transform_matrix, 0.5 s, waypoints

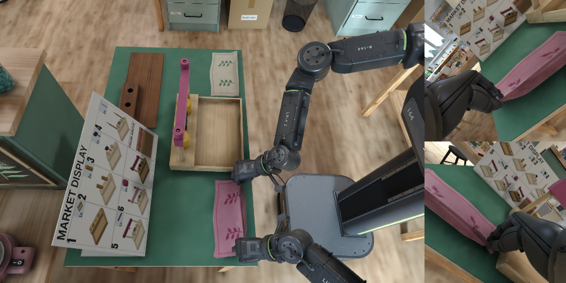R 550 48 801, 7 0 -100, 100 2 7, 0, tips 12 31 106, 19 39 105, 7 41 106, -8 36 47, -18 35 42. L 546 254 801, 7 0 -100, -100 -2 -7, 0, tips 12 -30 105, 20 -41 105, 4 -41 106, -9 -36 47, -18 -35 43. Base. Camera 664 351 1644, -2 -47 -88, -100 -3 4
right matrix: -0.024 0.997 0.069 0.550 1.000 0.024 0.001 0.048 -0.001 0.069 -0.998 0.801; gripper: 0.000; thumb: 0.012 0.031 0.106; index: 0.019 0.039 0.105; middle: 0.007 0.041 0.106; ring: -0.008 0.036 0.047; little: -0.018 0.035 0.042
left matrix: 0.019 -0.997 0.069 0.546 -1.000 -0.019 -0.001 0.254 0.002 -0.069 -0.998 0.801; gripper: 0.000; thumb: 0.012 -0.030 0.105; index: 0.020 -0.041 0.105; middle: 0.004 -0.041 0.106; ring: -0.009 -0.036 0.047; little: -0.018 -0.035 0.043
base: 0.000 0.000 0.000

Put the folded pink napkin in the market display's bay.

right matrix: -0.024 1.000 0.002 0.550 1.000 0.024 -0.002 0.047 -0.002 0.002 -1.000 0.779; thumb: 0.014 0.051 0.098; index: 0.017 0.033 0.102; middle: 0.004 0.031 0.101; ring: -0.009 0.035 0.047; little: -0.018 0.034 0.043
left matrix: 0.029 -1.000 0.005 0.547 -1.000 -0.029 0.000 0.254 0.001 -0.005 -1.000 0.779; thumb: 0.014 -0.047 0.099; index: 0.018 -0.033 0.102; middle: 0.005 -0.034 0.102
